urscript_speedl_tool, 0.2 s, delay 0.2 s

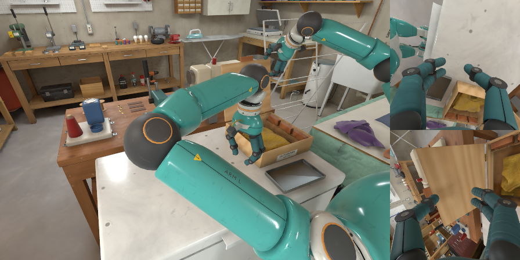R 311 230 887, -21 72 67, 14 70 -70, 62, tips 0 -40 145, 12 39 146, -12 39 147. L 142 394 488, 1 100 0, -67 1 74, 34, tips 0 26 146, 12 -25 146, -12 -25 147. Base. Camera 1424, 0 53 85, 100 0 0

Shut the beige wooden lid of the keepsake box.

speedl(in_tool([-0.027, -0.094, 0.063, 0.08, -0.08, -0.16]), a=5) # right
rq_move(130) # right
set_thumb([0.000, 0.000, 0.000]) # right
set_index([0.000, 0.000, 0.000]) # right
set_middle([0.000, 0.000, 0.000]) # right
speedl(in_tool([0.000, 0.000, 0.000, 0.00, 0.00, 0.00]), a=5) # left
rq_move(186) # left
set_thumb([0.000, 0.000, 0.000]) # left
set_index([0.000, 0.000, 0.000]) # left
set_middle([0.000, 0.000, 0.000]) # left
set_base([0.000, 0.000, 0.00])
